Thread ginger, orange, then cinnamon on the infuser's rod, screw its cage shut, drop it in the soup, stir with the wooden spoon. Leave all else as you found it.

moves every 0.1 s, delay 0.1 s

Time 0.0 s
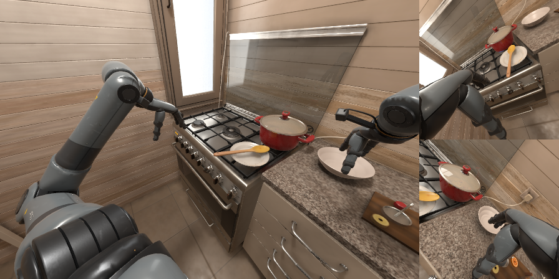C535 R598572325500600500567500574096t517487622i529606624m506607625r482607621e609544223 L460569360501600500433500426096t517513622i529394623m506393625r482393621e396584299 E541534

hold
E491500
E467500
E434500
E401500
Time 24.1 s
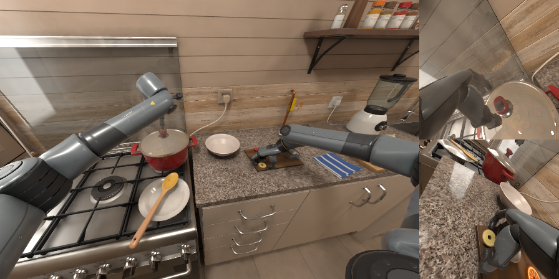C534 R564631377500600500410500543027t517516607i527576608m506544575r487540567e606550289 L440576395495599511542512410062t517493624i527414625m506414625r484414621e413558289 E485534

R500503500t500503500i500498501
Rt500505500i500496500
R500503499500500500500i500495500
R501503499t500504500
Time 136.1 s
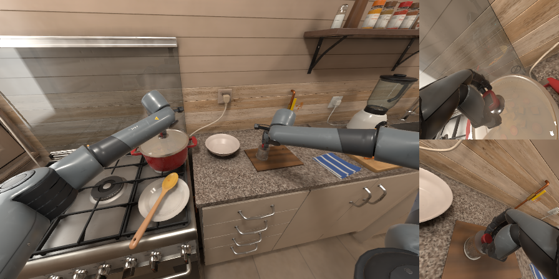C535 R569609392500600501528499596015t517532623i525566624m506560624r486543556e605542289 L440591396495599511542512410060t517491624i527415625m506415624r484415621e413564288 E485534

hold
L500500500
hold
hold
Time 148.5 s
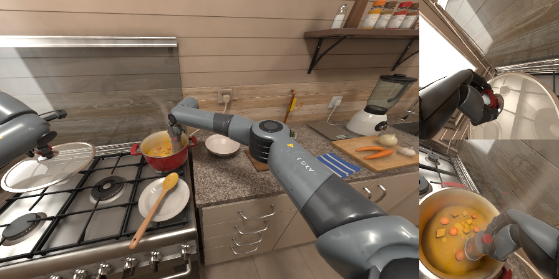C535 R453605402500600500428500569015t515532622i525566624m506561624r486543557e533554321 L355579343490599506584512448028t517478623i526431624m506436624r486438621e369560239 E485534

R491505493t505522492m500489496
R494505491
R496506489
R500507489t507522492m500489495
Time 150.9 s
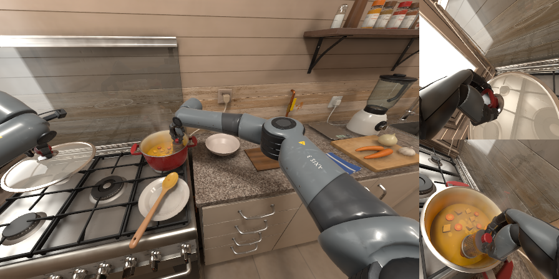C534 R456605399500600500428500569015t517533622i525568624m506562624r486543557e541552322 L355578343490599506584512448028t517478623i526431624m506436624r486438621e369560239 E485534

R485500499
R484501500
R486501503t504522491i499486496m500489494
R493502508
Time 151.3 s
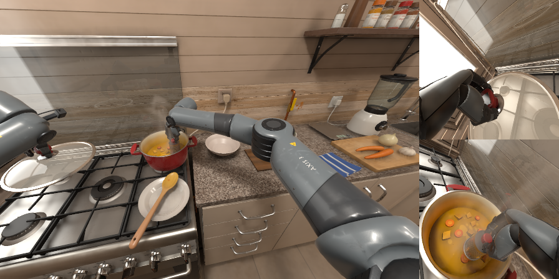C535 R451605399500600500428500569015t516533622i525568624m506562624r486543557e535553321 L355578343490599506584512448028t517478623i526431624m506436624r486438621e370560239 E485534

R501503511
R509504505
R514504496
R516501491
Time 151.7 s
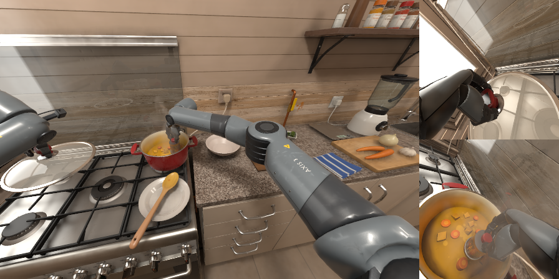C535 R452606401500600500428500569015t518533622i525568624m506561623r486543556e532554320 L355579343490599506584512448028t517478623i526431624m506436624r486438621e370560239 E485534

R515501490 L503497499
R509500494
R502499498 L500498499
hold
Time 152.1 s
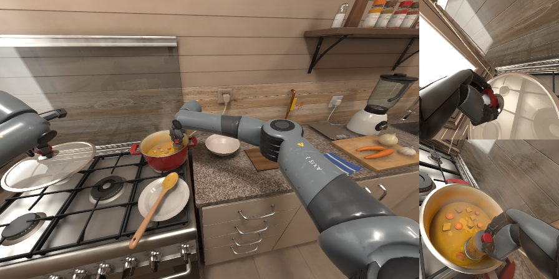C535 R456607399500600501428499569015t518533622i525568624m506561623r486543556e541554321 L355578343490599506584512448028t517478623i526431624m506436624r486438621e369560239 E485534

Rt503522491i499485496m500491496
hold
hold
hold
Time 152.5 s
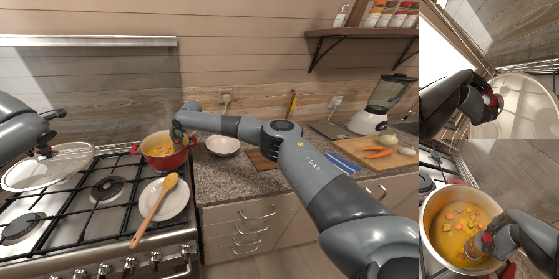C535 R456607398500600500428500569015t519533622i525568624m506561623r486543556e541554321 L355579343490599506584512447028t517478623i526431624m506436624r486438621e370560239 E485534

hold
hold
hold
hold
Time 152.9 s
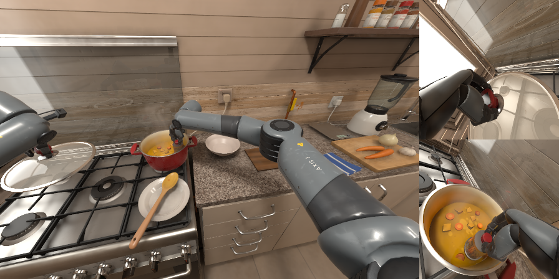C535 R456607398500600500428500569015t519533622i525568624m506561623r486543556e541554321 L355579343490599506584512448028t517478623i526431624m506436624r486438621e370560239 E485534

Lt504475494i499517495m500510496
hold
hold
R501500499t502517494i499488497m500493498
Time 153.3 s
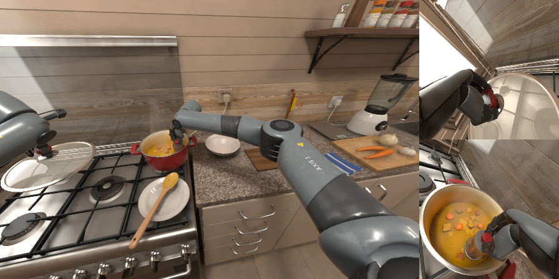C535 R456607398500600500428500569015t519533622i525568624m506561623r486543556e541554321 L355579343490599506584512448028t517478623i526431624m506437624r486438621e370560239 E485534

Rt500506498i500496499m500498499
R501499499t500499500i500501500m500500499
Rt500499500i500501500m500501499
Rt500499500i500502500m500501500
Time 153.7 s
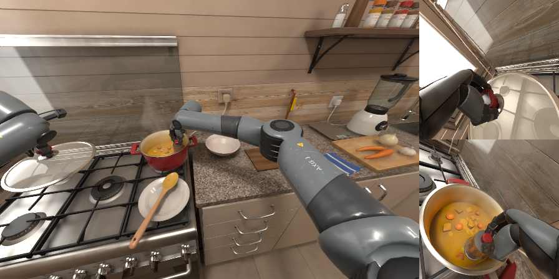C535 R456607398500600500428500569018t519531623i526570625m506562623r486543557e541554321 L355579343490599506584512448028t517478623i526431624m506437624r486438621e370560239 E485534

Rt500499500i500502500m500502500
Rt500493500i501506500m500507500r500499502
Rt499488501i501509500m500513501r500499505
Ri501506500r500497506
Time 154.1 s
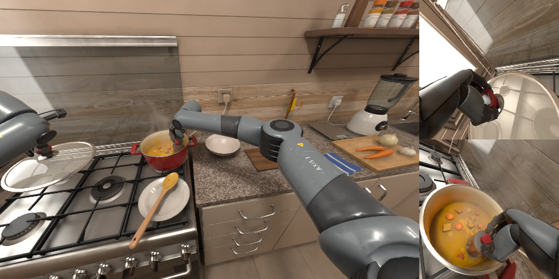C535 R456607398500600500428500569027t518527623i526574625m506567623r487542558e541554321 L355579343490599506584512448028t517478623i526431624m506437624r486438621e370560239 E485534

Ri500501500m500506501r500498506
Rt499497500i500497500r500499505
hold
R501498499r500500502
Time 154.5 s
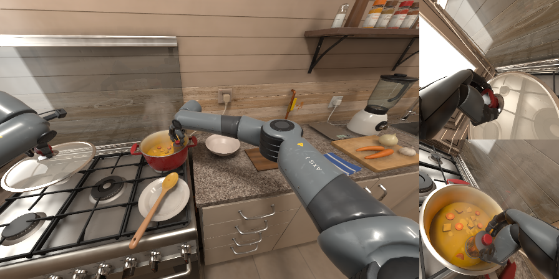C535 R456607398500600500428500569041t517518623i526577625m506576625r487540565e541554321 L355579343490599506584512448028t517478623i526431624m506437624r486438621e370560239 E485534

R501492499e500493500
R500484499
R501477499
R501473499
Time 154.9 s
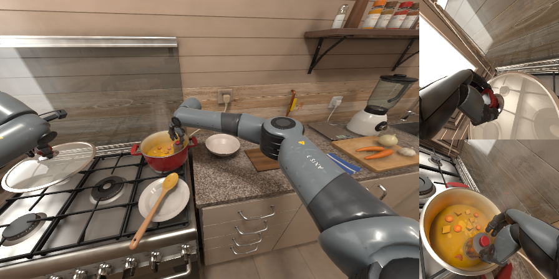C535 R456603398500600500428500569041t517518623i526576625m506576625r487540566e541552321 L355579343490599506584512448028t517478623i526431624m506437624r486438621e370560239 E485534

R501473500
R501478500
R501487499
hold
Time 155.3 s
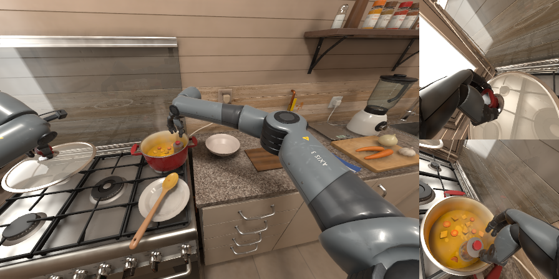C535 R456593398500600501428499569041t517518623i526576625m506576625r487540566e541548321 L355579343490599506584512448028t517478623i526431624m506437624r486438621e370560239 E485534

hold
hold
hold
hold
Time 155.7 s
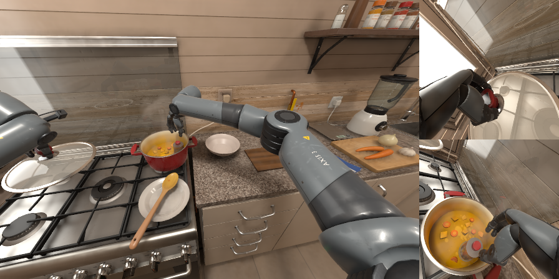C535 R456593398500600500428500569041t517518623i526576625m506576625r487540566e541547321 L355579343490599506584512448028t517478623i526431624m506437624r486438621e370560239 E485534

R502500500
hold
Lt502475494m500510495
hold
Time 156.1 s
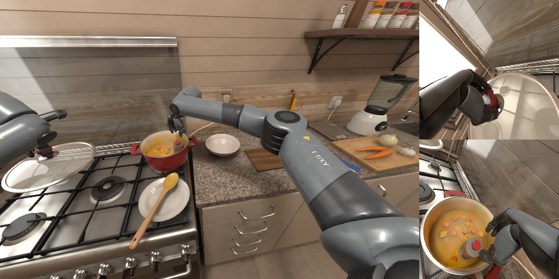C535 R456593398500600500428500569041t517518623i526576625m506576625r487540566e541548321 L355579343490599506584512448028t517478623i526431624m506437624r486438621e370560239 E485534

hold
Rt500499500i500502500
Rt500493502i501509502m500505501r500499505
Rt500482501i501516501m500515501r500503526
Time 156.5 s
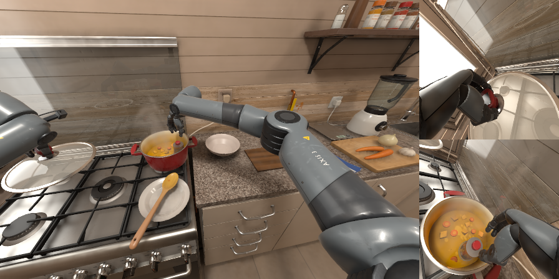C535 R456593398500600500428500569043t517517623i526577625m506576625r487540567e541548321 L355579343490599506584512448028t517478623i526431624m506436623r486438621e370560239 E485534

Rt500475499i502524499m500525501r498529550
Rt500477497i502521497m500525499r496557547
Rr495557526
Rr497533505
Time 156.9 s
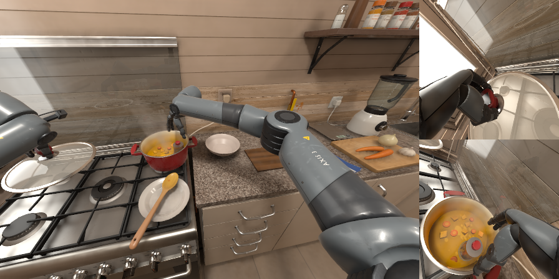C535 R456593398500600500428500569096t517490623i529604624m506603625r485580622e541548321 L355579343490599506584512448028t517478623i526431624m506436623r486438621e370560239 E485534

Rr498516498
Rr499509498
R500499493500498500500t500505502i499490502m500495500r500498499
R499499481500496500500t500511502i499485501m500489500r501490499
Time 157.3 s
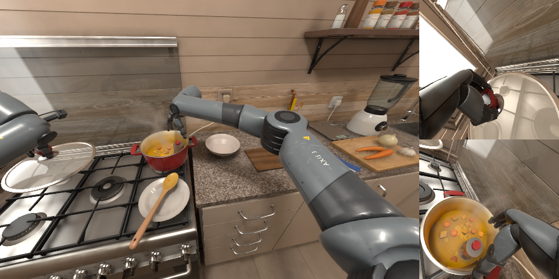C535 R456593398500600500427500569096t517487622i529606624m506607625r482605621e541548321 L355579343490599506584512448028t517478623i526431624m506436623r486438621e370560239 E485534

R498499469500494500500i499486501m500488500r501489500e522493499
R498499461500492500500t500511500i499490499m500488500r501489500e525492498
R498499456499491501500t500511500i499489500m500488500r501488500e525496498
R497501454498490501500t500511500i499489500m500488500r501489500e521496498
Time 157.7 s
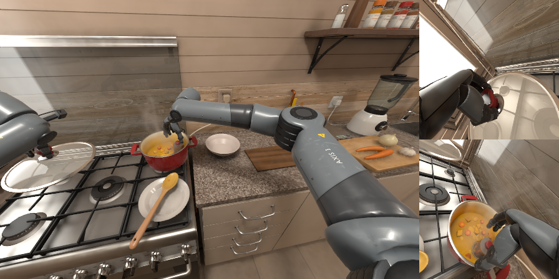C535 R455593384500600501421499561072t517501624i527587625m506592625r484590621e549545321 L355579343490599506584512448028t517478623i526431624m506436623r486438621e370560239 E485534

R497501455499490500500t500512500i499488500m500488500r501489500
R497500456499491500500t500511500i499488500m500488500r501488500
R497501457499491500500t500510500i500495500m500488500r501489500
R497503457499491500500t500510500i500496500m500495500r500494500
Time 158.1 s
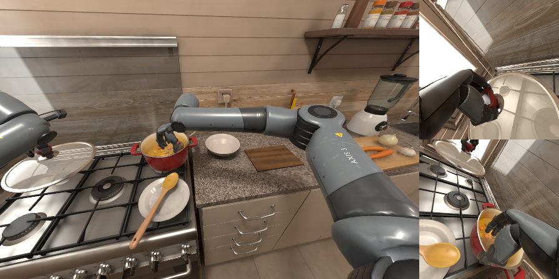C535 R453593365499600500413499549043t517515624i526572625m506576625r485575621e558544319 L355579343490599506584512447028t517478623i526431624m506436623r486438621e370560239 E485534

R497507459499491500500t500500499m500499500r500497500
R497510460499492500500t500505499i499494499m500498499e506501499
R498513462499492500500t500501500i500499500m500498500e505501499
R498515464499492500500t500505500i500497500m500498500e503505500
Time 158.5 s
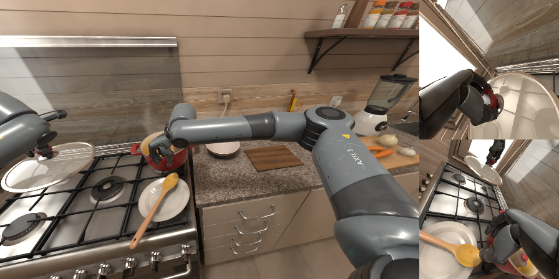C535 R451597347499600499407500537032t517521623i525568624m506571624r485570621e562544319 L355579343490599506584512448028t517478623i526431624m506436623r486438621e370560239 E485534

R498518466499493500500t501515497i499493498m500495499e503506500
R498519468499494501500t500501500i500501500m500499500
R498519469499494501500i500504501
R498519468499493500500
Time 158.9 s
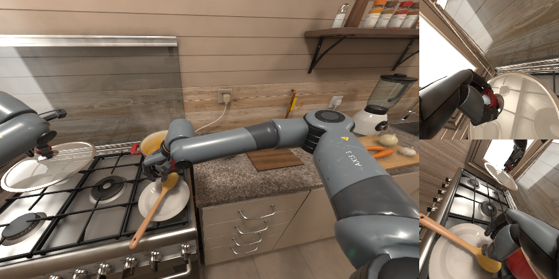C535 R450605333499600498404499528023t517528622i525566624m506568624r485570621e563546319 L355579343490599506584512448028t517478623i526431624m506436623r486438621e370560239 E485534

R498518470499494500500i500502500m500501500
R498516474499495500500
R499511481500496500500
R500505490
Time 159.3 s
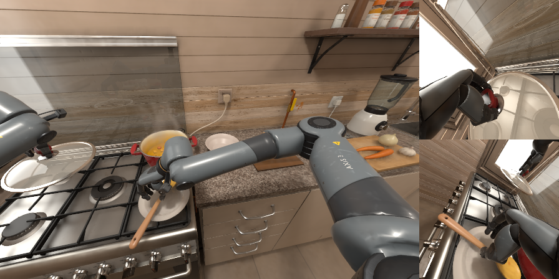C535 R448612321499600497402500519029t517524623i526570625m506570624r485570621e563551319 L355579343490599506584512448028t517478623i526431624m506436623r486438621e370560239 E485534

hold
hold
hold
R498508500
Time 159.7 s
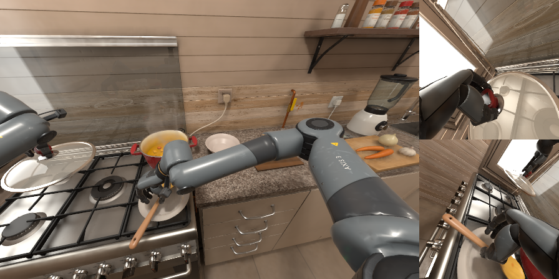C535 R448613319499600497402500518029t517524623i526570624m506570624r485570621e562552319 L355579343490599506584512448028t517478623i526431624m506436623r486438621e370560239 E485534

R496517501501501500500
R496519501
R498517500
R500515499e497505501
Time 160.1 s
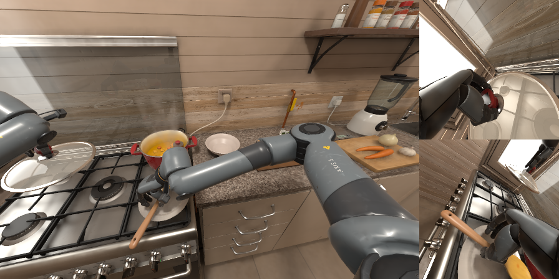C535 R447620320500600498402500519030t517524623i526570624m506570624r485570621e560556320 L355579343490599506584512448028t517478623i526431624m506436623r486438621e370560239 E485534

R501513499e498505500 Le500500500
R501507499
hold
hold
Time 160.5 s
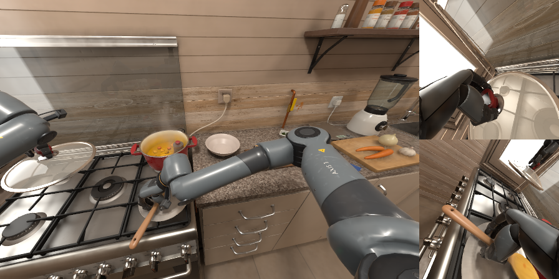C535 R447624320500600498402500519030t517524623i526570624m506570624r485570621e560558320 L355579343490599506584512448028t517478623i526431624m506436623r486438621e370560239 E485534

Rt500502500i500498500m500498500r500497500
Rt500505500i500496500m500496500r501494500
Ri500496500m500496500
Rt500504500i500496500m500495500r501494500
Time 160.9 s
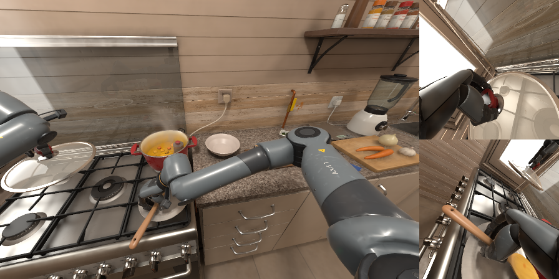C535 R447624320500600498402500519024t517527623i525567624m506567624r486566621e560558320 L355579343490599506584512448028t517478623i526431624m506436623r486438621e370560239 E485534

Rt500503500i500496500m500496500r501494500
Rt500503500i500496500m500495500r501494500
Rt500499500i500495500m500495500r500499499
Ri500501500m500495500
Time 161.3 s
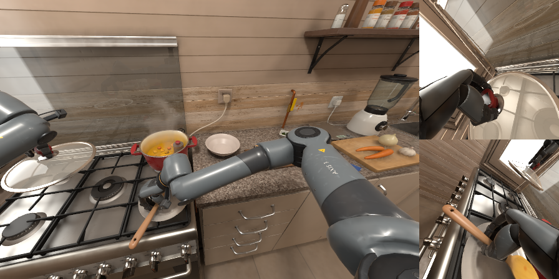C535 R447624320500600498402500519018t517528624i525563625m506562625r486560622e560558320 L355579343490599506584512448028t517478623i526431624m506436623r486438621e370560239 E485534

Rt500505499i500499500m500501500r500498499
Rt501511498i500497499m500501499r500499500
Rt501514497i500494498m500499499
Rt501511497r500499500
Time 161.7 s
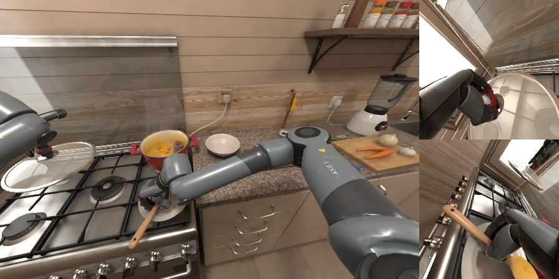C535 R447624320500600498402500519017t517529624i525563625m506562625r486560621e560558320 L355579343490599506584512448028t517478623i526431624m506436623r486438621e370560239 E485534

Ri499493498m500496498r500498499
hold
hold
R500496500t501517495i499491497m500495498
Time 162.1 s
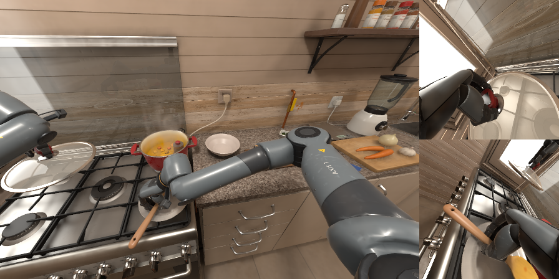C535 R447624320500600498402500519016t517529623i525562625m506561624r486560621e560558320 L355579343490599506584512448028t517478623i526431624m506436623r486438621e370560239 E485534

R500493500t502524492i499487496m500494498r500498499
R501488500t502525491i499487495r500497499
R501485499m500493497
R501489499i499486495
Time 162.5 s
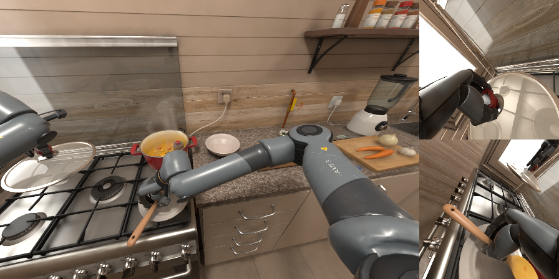C535 R447621320499600498402500519015t517530623i525562624m506561624r486560621e560557320 L355579343490599506584512448028t517478623i526431624m506436623r486438621e370560239 E485534

hold
hold
hold
R499486500498503503500
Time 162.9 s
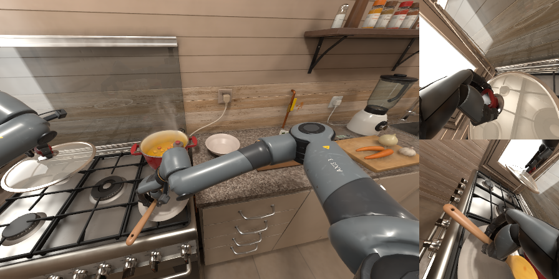C535 R447619320499600498402500519015t517530623i525562624m506561624r486560621e560555320 L355579343490599506584512448028t517478623i526431624m506436623r486438621e370560239 E485534

R498472501495505507500
R498459502493507510500
R498450503491508512500e516487495
R496448507490509513500e515487495
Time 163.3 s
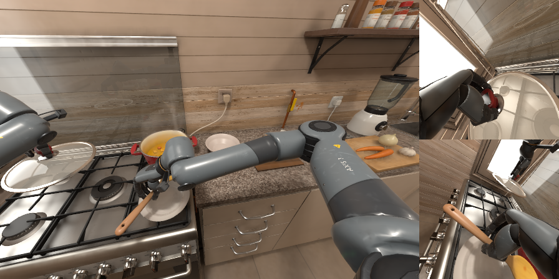C535 R445605320487599491404491528015t517531623i525562624m506561624r486560621e564553319 L355579343490599506584512447028t517478623i526431624m506436623r486438621e370560239 E485534

R494453510489509513500e511493496
R491460518489509513500e506499498
R489467525489509513500e503501499
R488472530490509514500 Le500499500
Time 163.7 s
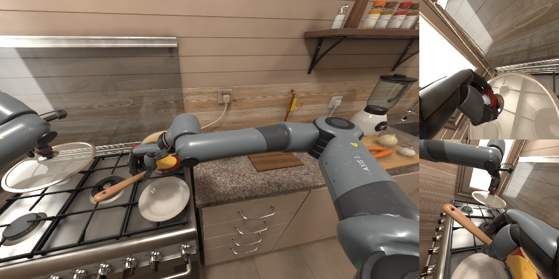C535 R441586327466592478412478543015t517531623i525562624m506561624r486560621e569550317 L355579343490599506584512448028t517478623i526431624m506436623r486438621e370560239 E485534

R487473532490509514500
R486473533490509513500 Lt504475494m500511495
R487475532490509513500
R487475533490510514500
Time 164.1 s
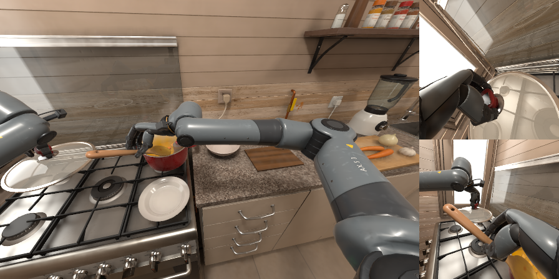C535 R434573341445579471425469558015t517531623i525562624m506561624r486560621e567552318 L355579343490599506584512448028t517478623i526431624m506437623r486438621e370559239 E485534

R488476534490510514500
R490477535490510514500
R492480535490509513500
R494482536490509513500e488509502
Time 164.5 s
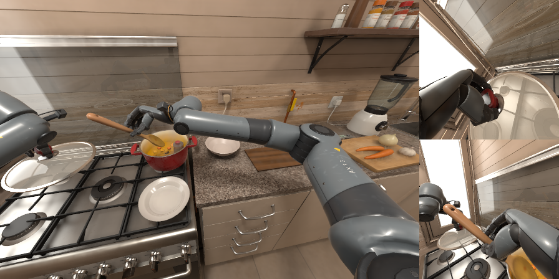C535 R428563356427560469441466573015t517531623i525562624m506561624r486560621e562556320 L355579343490599506584512448028t517478623i526431624m506437623r486438621e370559239 E485534

R495483537490510514500e487509502
R495484537490510514500e485509502
R495484538490510514500e481512502
R495484538490509513500e478514501
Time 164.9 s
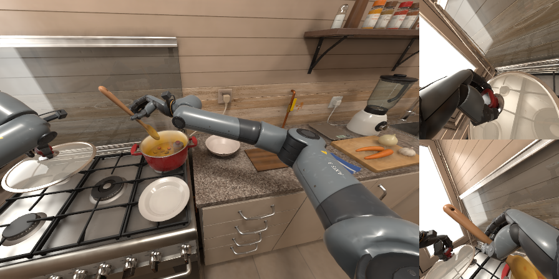C535 R425555372412539472459468585015t517531623i525562624m506561624r486560621e556560321 L355579343490599506584512448028t517478623i526431624m506437623r486438621e370560239 E485534

R496485537490509513500e476513501
R497487531492508511500
R498491522495506508500
R499494512497504504500
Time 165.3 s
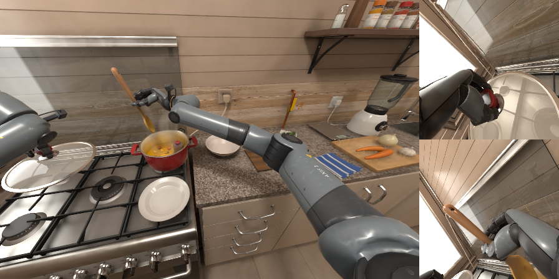C535 R423549387404520479474474593015t517531623i525562624m506561624r486560621e547564321 L355579343490599506584512448028t517478623i526431624m506437623r486438621e370560239 E485534

R500497504
hold
R501499500500500501500 Lt502475494
hold
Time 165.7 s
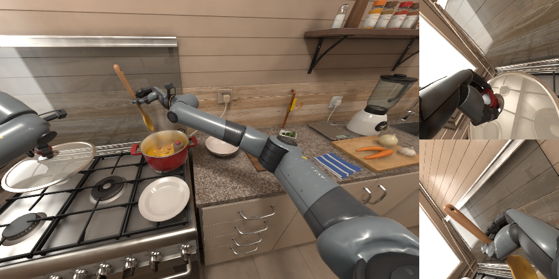C535 R423548390403517481477475594015t517531623i525562624m506561624r486560621e544566321 L355579343490599506584512448028t517478623i526431624m506437623r486438621e370560239 E485534

R501499499
hold
hold
R501511499
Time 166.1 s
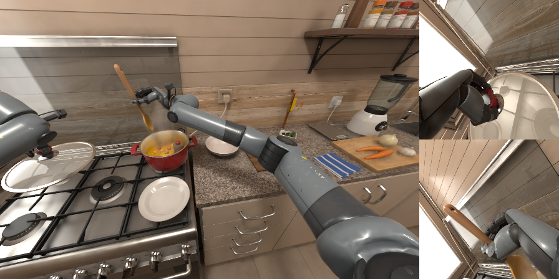C535 R423548390403517481477475594015t517531623i525562624m506561624r486560621e544566321 L355579343490599506584512448028t517478623i526431624m506437623r486438621e370560239 E485534

R500525499
R500535500
R500540501
R500542500
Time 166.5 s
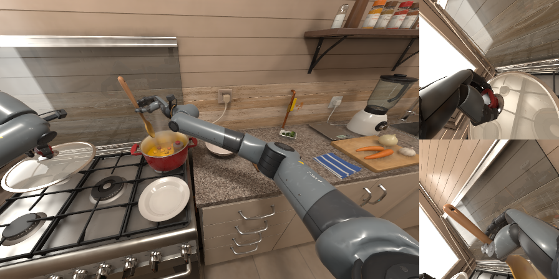C535 R423560390403517481477475594015t517531623i525562624m506561624r486560621e544570320 L355579343490599506584512448028t517478623i526431624m506437623r486438621e370560239 E485534

R500541499
R501535499
R501527500
R501516500
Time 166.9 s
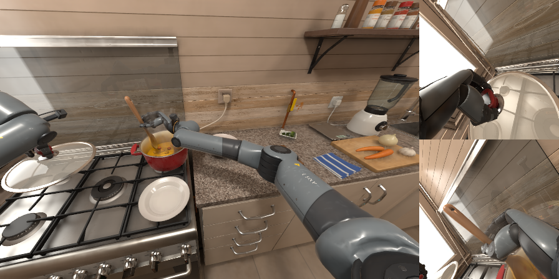C535 R422577390403516481477475594015t517531623i525562624m506561624r486560621e544573320 L355579343490599506584512448028t517478623i526431624m506437623r486438621e370560239 E485534

R501506500
hold
hold
hold
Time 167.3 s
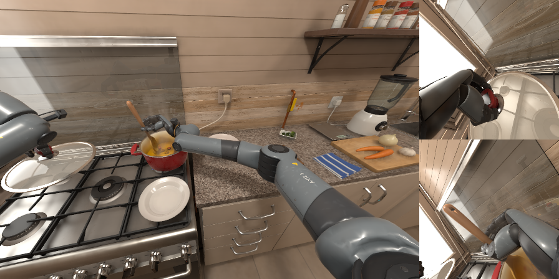C535 R422580390403517481477475594015t517531623i525562624m506561624r486560621e543572320 L355579343490599506584512448028t517478623i526431624m506437623r486438621e370560239 E485534

hold
R500504501
R500509504
R501508506
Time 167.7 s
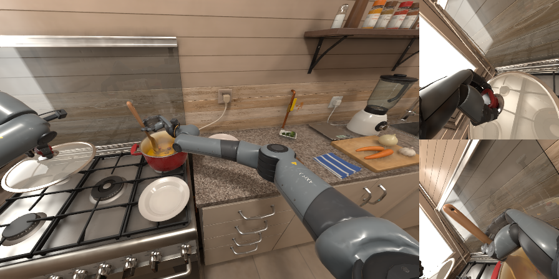C535 R422581391403517481477475594015t517531623i525562624m506561624r486560621e542572320 L355579343490599506584512448028t517478623i526431624m506437623r486438621e370560239 E485534

R502505506
R503504506t503523492r500496498
R503504507
R504503507
